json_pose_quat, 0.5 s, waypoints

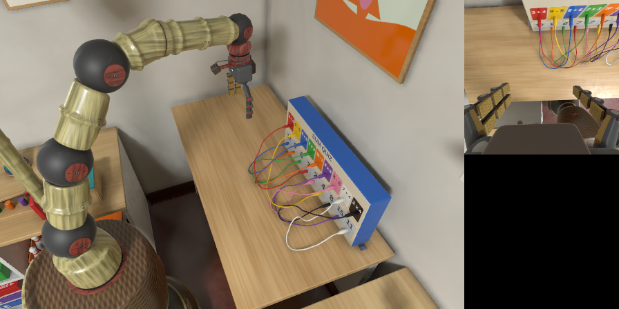R 661 191 309, 1 0 -100, -17 -98 -1, 132. Camera 242 -584 989, 29 62 -72, 88 -48 -6
{"arm": {"position": [0.661, 0.191, 0.309], "rotation": [0.003, -0.996, 0.087, -0.002], "gripper": 0.132}}

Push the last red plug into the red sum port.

{"done": true}
